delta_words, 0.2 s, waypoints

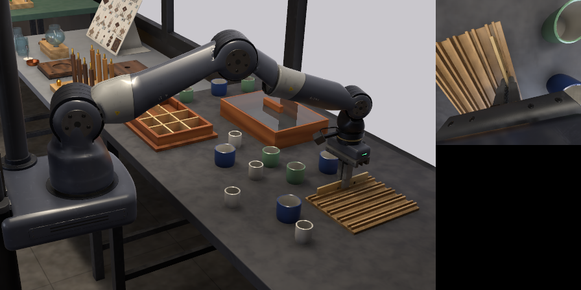R 345 759 1346, 0 100 0, -53 0 85, 4. Base. Camera 790, 1 44 90, 100 -3 0

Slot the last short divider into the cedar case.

R up 43 cw 1 close 4
